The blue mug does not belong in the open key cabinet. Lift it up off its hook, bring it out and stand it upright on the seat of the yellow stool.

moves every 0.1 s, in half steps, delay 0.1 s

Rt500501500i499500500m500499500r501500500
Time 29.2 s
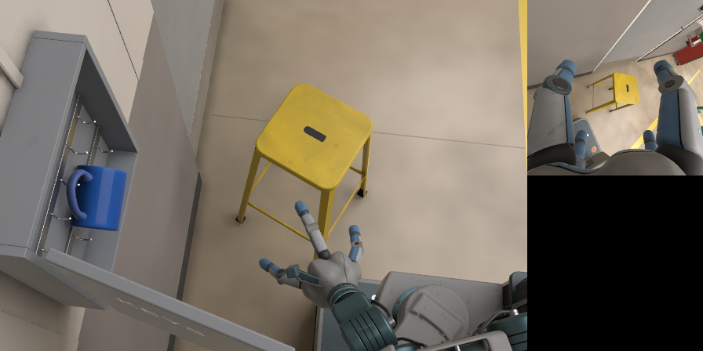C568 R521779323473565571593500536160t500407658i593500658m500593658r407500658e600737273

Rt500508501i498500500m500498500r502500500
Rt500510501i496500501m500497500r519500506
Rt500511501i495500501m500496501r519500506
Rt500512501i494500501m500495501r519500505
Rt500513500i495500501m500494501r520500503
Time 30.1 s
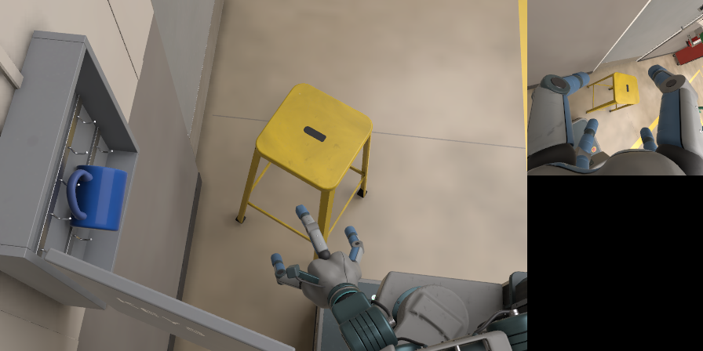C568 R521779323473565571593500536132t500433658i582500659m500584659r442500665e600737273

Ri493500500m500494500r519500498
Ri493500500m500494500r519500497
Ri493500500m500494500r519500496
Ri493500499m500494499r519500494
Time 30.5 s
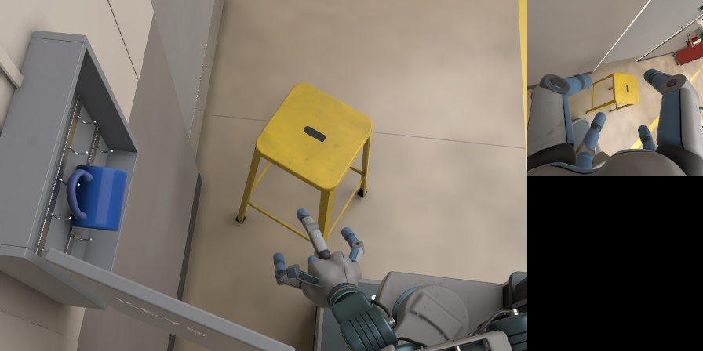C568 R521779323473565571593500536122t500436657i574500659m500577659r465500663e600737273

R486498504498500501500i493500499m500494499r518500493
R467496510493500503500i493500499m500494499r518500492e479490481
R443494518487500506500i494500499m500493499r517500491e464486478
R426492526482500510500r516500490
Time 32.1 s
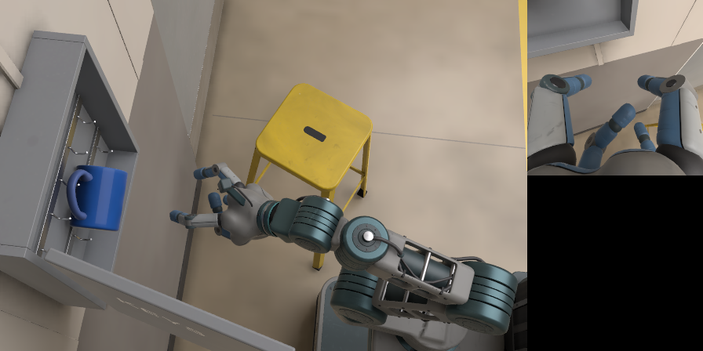C568 R470760337424558529565562545109t500436657i562500657m500564657r523500621e585737293

R477450503487480534500r501500493
R481448502487478534500r501500493
R486448502487478534500r500500493
R490448502484480533500r500500494
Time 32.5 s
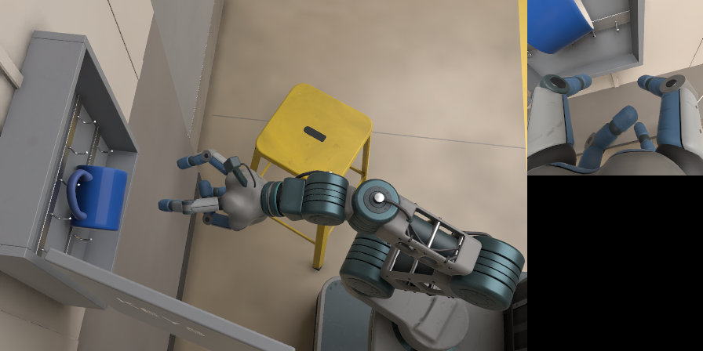C568 R464749338409540513541579546109t500436657i562500657m500564657r524500613e588735303

R494446501484480533500r500500494
R496446500484478533500r500500493
R496448502484478533500r500500493
R498448501483478531500r499500494
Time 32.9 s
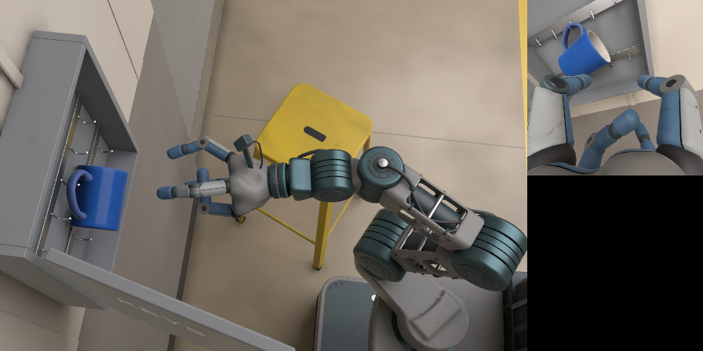C568 R462737338402518496515590541109t500436657i562500657m500564657r524500606e588732310

R500450500484480529500r499500495
R501454502486482528500
R501462502489486524500
R500472500490488517500r500500499
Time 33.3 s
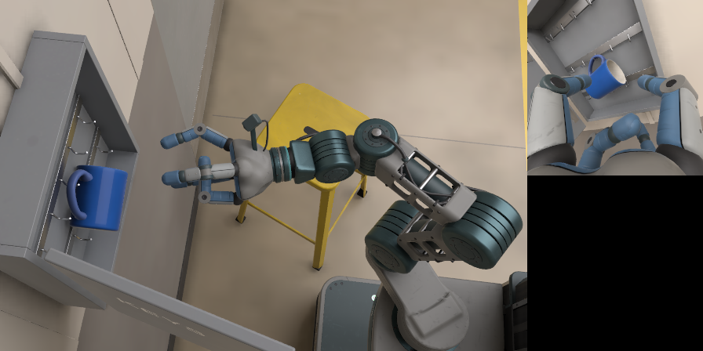C568 R462726338402496482490595531109t500436657i562500657m500564657r524500599e584727318

R499482498494492511500
hold
hold
hold
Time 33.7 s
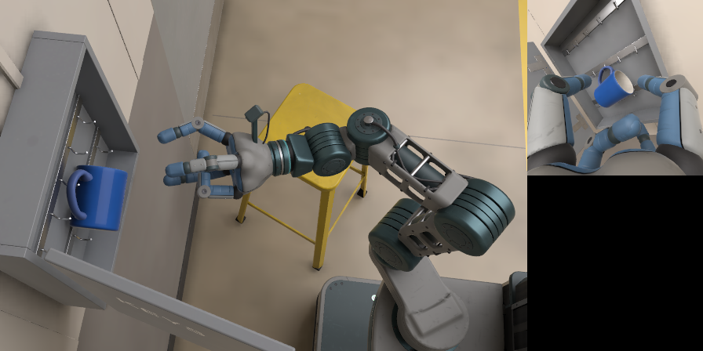C568 R462721338404487477481595526109t500436657i562500657m500564657r524500599e582726322

R497500499
R478500494500498500500
R454500490
R430498485499498498500
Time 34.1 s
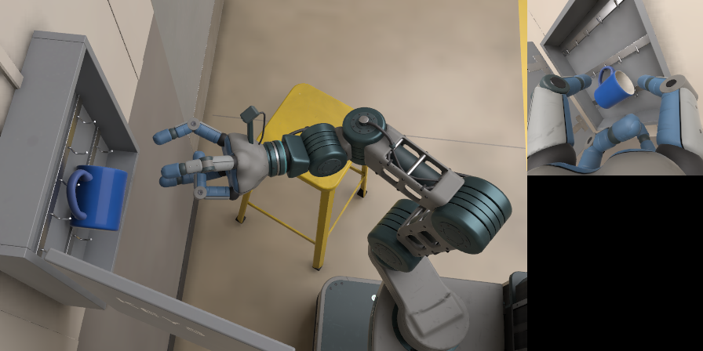C568 R461721337404486476480595526109t500436657i562500657m500564657r524500598e581725322

R420496482499498498500
R425494483
R436494482498498501500
R450494485
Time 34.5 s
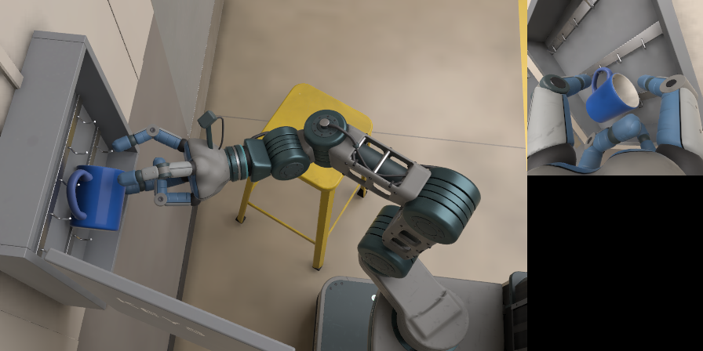C568 R445721334404488474481595525109t500436657i562500657m500564657r524500598e569724326

R463494490
R475494493500502500500
R485496496
hold
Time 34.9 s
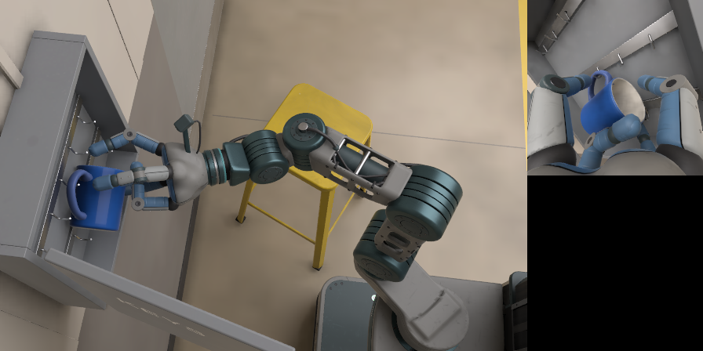C568 R436719331404487474481595524109t500436657i562500657m500564657r524500598e562723327

hold
hold
hold
Rt500513500m500489500
Rt500521502m500487501
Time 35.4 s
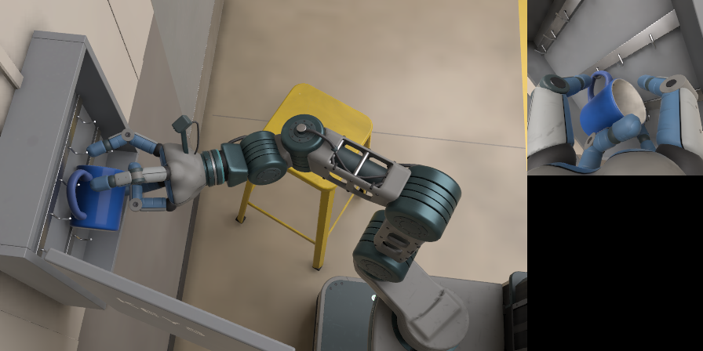C568 R435719331404487474481595524109t500436657i562500657m500564657r524500598e562723327

Rt500511505m500493503
Rt500519501m500492503
Rt500522498m500491502
Rt500525495m500488501
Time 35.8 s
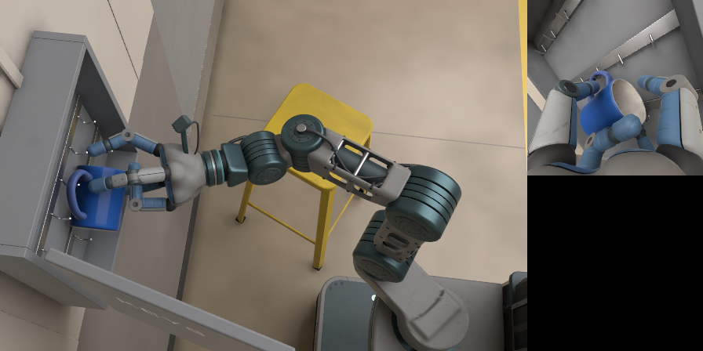C568 R435719331404487474481595524082t500454661i562500657m500554660r524500598e562723327

Rt500527492m500487500
Rt500530489m500485499
Rt500530488
Rm500482498
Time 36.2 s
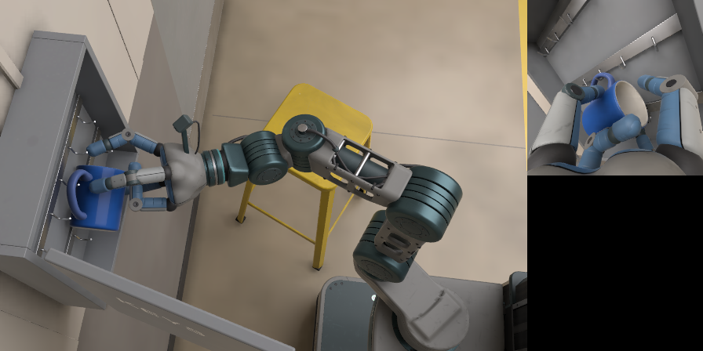C568 R436718331404487474480595524072t500463661i562500657m500554662r524500598e562723326

hold
hold
R497496503
R497480503
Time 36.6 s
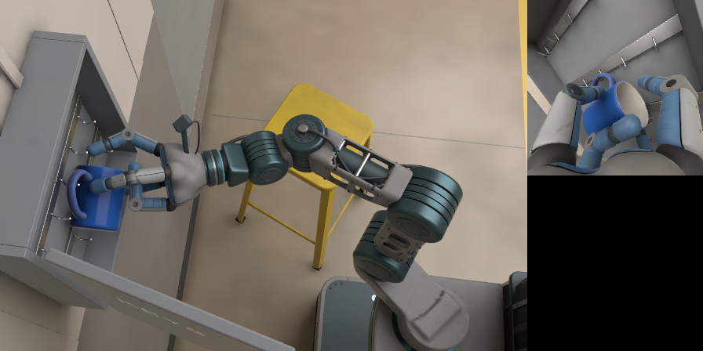C568 R436718331404487474480595524072t500465660i562500657m500555662r524500598e562723326

R500472504
R502470505
R513476501t500517492m500470498
R524486494t500514494m500466498
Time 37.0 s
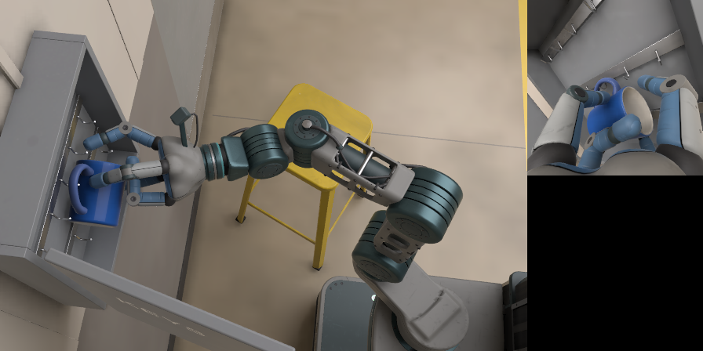C568 R436713331404488474481595525072t500476656i562500657m500567661r524500598e562724326

R544494492m500466497
R568496492
R593496488
R603498486
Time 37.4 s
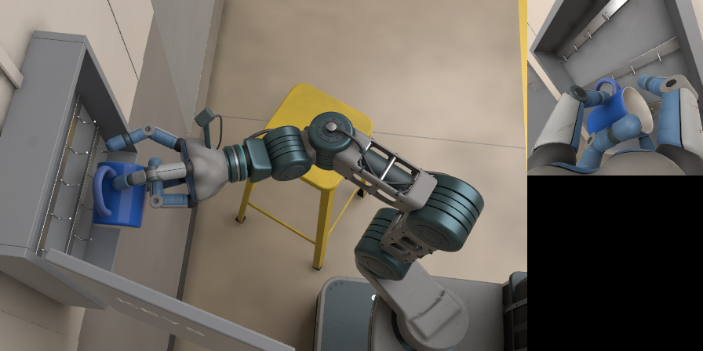C568 R447712330404487474481595524072t500476657i562500657m500567662r524500598e570724323

R594498485
R576500489
R541500495
R514498498
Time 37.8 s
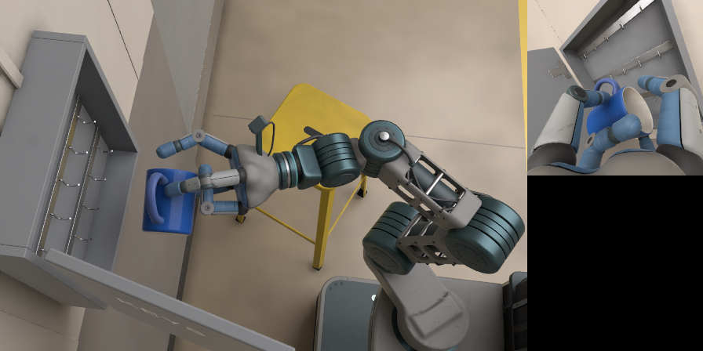C568 R466712327404487474480595525072t500476657i562500657m500567662r524500598e586728315

hold
hold
R500500500
hold
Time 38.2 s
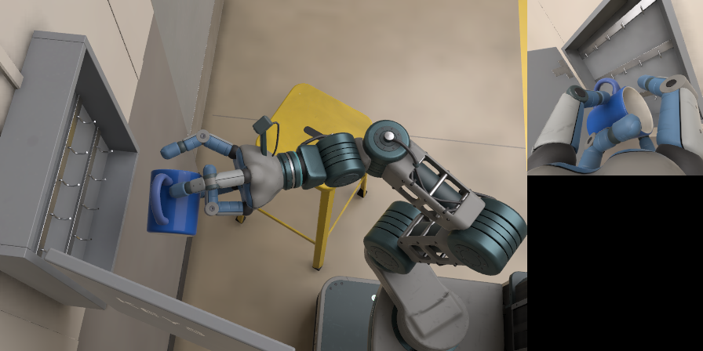C568 R466712327404487474481595525072t500476657i562500657m500567662r524500598e587729315

R502508505502500499500
R508522518505500498500
R513542534511502495500
R518560547515502494500
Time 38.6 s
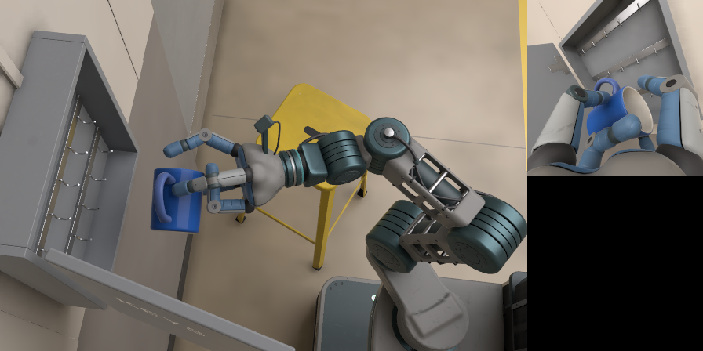C568 R467715329404489474482594527072t500475657i562500657m500567662r524500598e587728315

R522574556518502490500
R525582561519502489500
R526586565521502489500
R528588564521502489500
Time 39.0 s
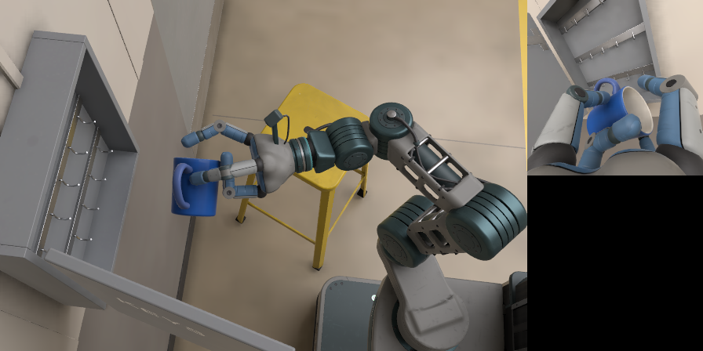C568 R472732342403500475489591541072t500475657i562500657m500567662r524500598e587726320

R530588563521502489500
R530586563520502491500
R531586565520502491500
R531586565520502491500e505496561
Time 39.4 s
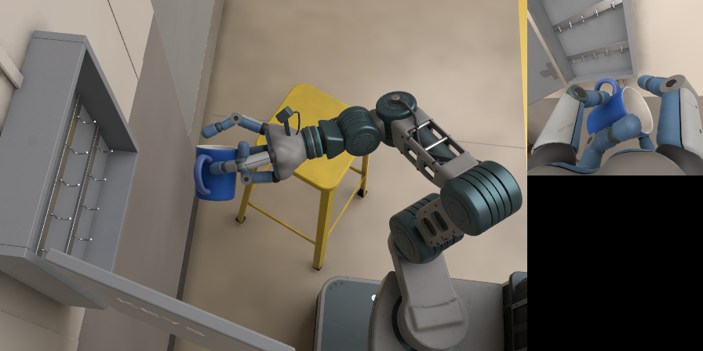C568 R479751356403510478496584555072t500475657i562500657m500567662r524500598e585724329

R532586563520502491500e508500564
R533586562520500491500
R533586562520500491500
R536586563521502493500
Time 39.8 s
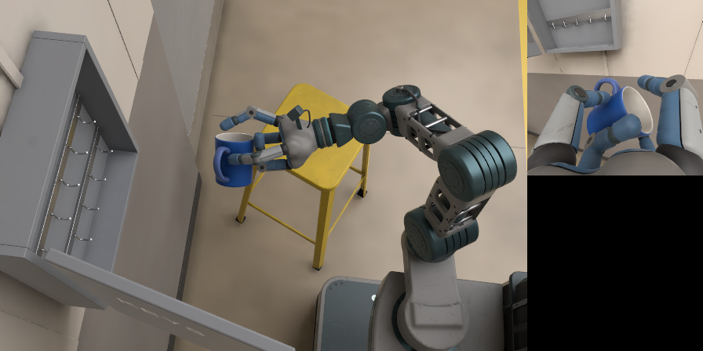C568 R486770369404519481502574567072t500475657i562500657m500566662r524500598e585724343

R540586561521502493500
R539586559519500494500
R537586560520500496500
R539586559521500498500
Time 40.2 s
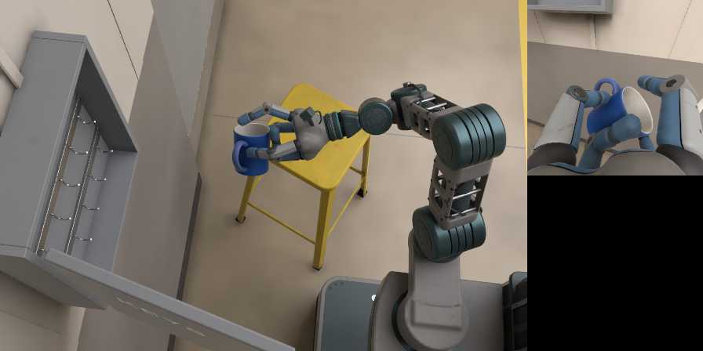C568 R494789383404526485505563577072t500475657i562500657m500566662r524500598e585728358

R541586559521500498500
R542586556521502498500
R542588556521502498500
R544588555521502498500
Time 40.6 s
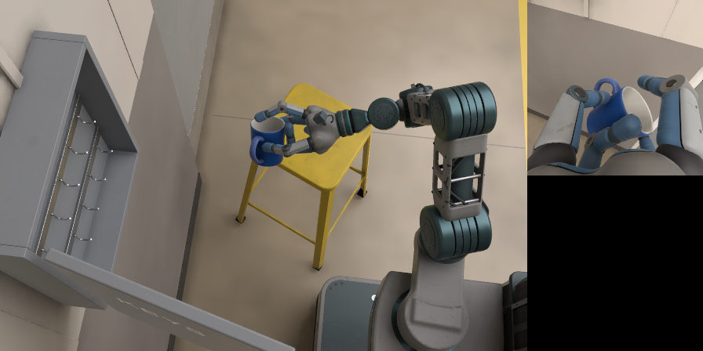C568 R503808395405529490506550586072t500475657i562500657m500566662r524500598e587737375

R544588555522504499500
R543588553522504499500
R545588552522504499500
R545588552523506499500
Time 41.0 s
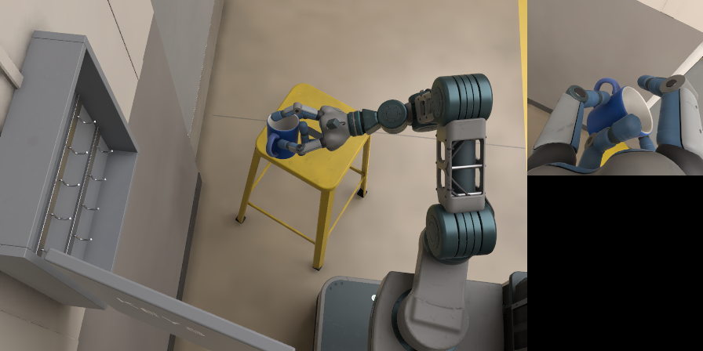C568 R512828407405530496508536593072t500475657i562500657m500566661r524500598e593751389

R547588552523508499500
R546590550523508499500
R546590550523508499500
R547590547523508499500
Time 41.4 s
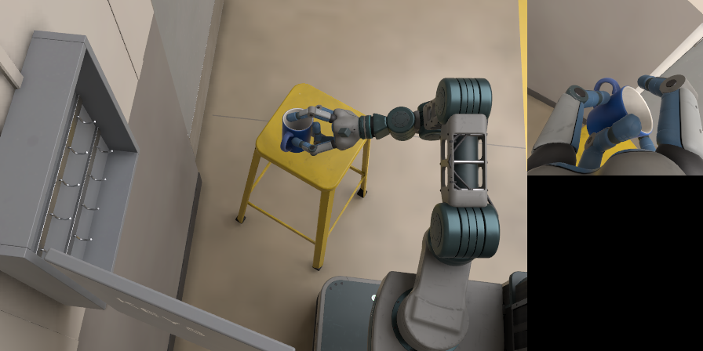C568 R522847419405530506512519597072t500475657i562500657m500566661r524500598e600768398

R546586545523508499500
R542578541523508499500
R534564533519508498500
R526548524514508498500
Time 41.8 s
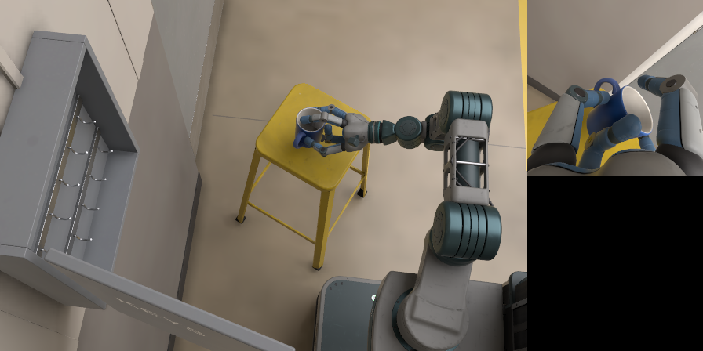C568 R531865428406529516517502598072t500475657i562500657m500566661r524500598e608787401

R517530514511506500500
R507512506
hold
hold
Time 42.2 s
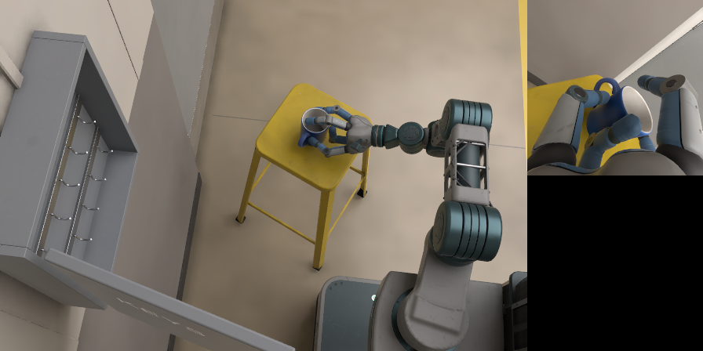C568 R534871431406528520520496598072t500475657i562500657m500566661r524500598e611796400

hold
R500502500
R500506500501500497500
R500508500
